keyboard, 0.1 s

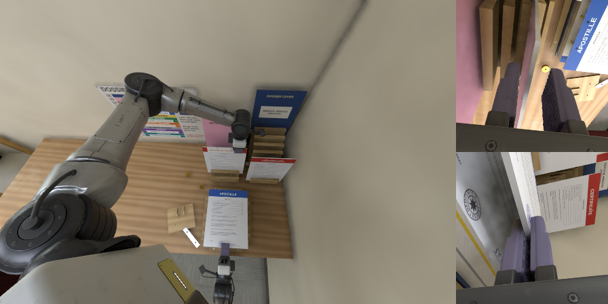R -13 864 -55, 5 0 100, 0 -100 0, 4. L 49 623 353, -1 100 -7, -5 -7 -100, 25. Base. Head 42 62. Camera 950, 0 88 47, 100 0 0

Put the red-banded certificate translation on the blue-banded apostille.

R> f4 w1 x4 L> f4 x25
